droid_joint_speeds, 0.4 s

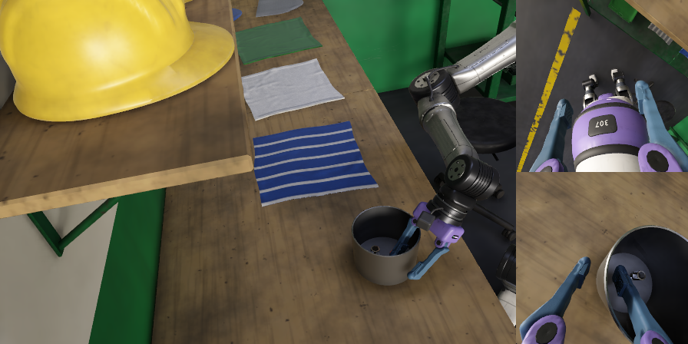R joints 57 39 -59 85 -151 77 -116, 666 -332 59, 58 -27 -77, -42 -91 1, 38. L joints 112 3 -82 91 -68 99 -90, 373 -55 303, 0 0 -100, 0 -100 0, 100. Torso joints 245. Camera 1193 -126 812, -51 -56 -65, -63 76 -16

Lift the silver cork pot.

[0.00, 0.00, 0.00, 0.00, 0.00, 0.00, 0.00, 0.98, 0.00, 0.00, 0.00, 0.00, 0.00, 0.00, 0.00, 0.00, 0.000]
